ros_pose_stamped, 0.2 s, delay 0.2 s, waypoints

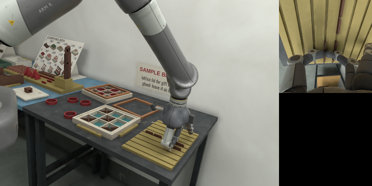R 669 -72 18, 9 5 -99, 87 49 10, 0, tips 0 -13 157, 30 121 160, 0 9 160, -30 121 160. Camera 175 -613 447, 49 81 -31, 87 -48 11
pose: {position: {x: 0.6686, y: -0.0724, z: 0.0184}, orientation: {x: 0.503, y: 0.863, z: 0.046, w: 0.026}}
gripper: {position: 0.0000}
thumb: {thumb_x: 0.0000, thumb_y: -0.0134, thumb_z: 0.1574}
index: {index_x: 0.0303, index_y: 0.1213, index_z: 0.1600}
middle: {middle_x: 0.0000, middle_y: 0.0091, middle_z: 0.1595}
ring: {ring_x: -0.0303, ring_y: 0.1208, ring_z: 0.1602}

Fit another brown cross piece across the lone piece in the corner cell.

pose: {position: {x: 0.6679, y: -0.0718, z: 0.0209}, orientation: {x: 0.502, y: 0.863, z: 0.047, w: 0.026}}
thumb: {thumb_x: 0.0000, thumb_y: -0.0104, thumb_z: 0.1558}
index: {index_x: 0.0303, index_y: 0.1091, index_z: 0.1693}
middle: {middle_x: 0.0000, middle_y: 0.0055, middle_z: 0.1580}
ring: {ring_x: -0.0303, ring_y: 0.1087, ring_z: 0.1696}
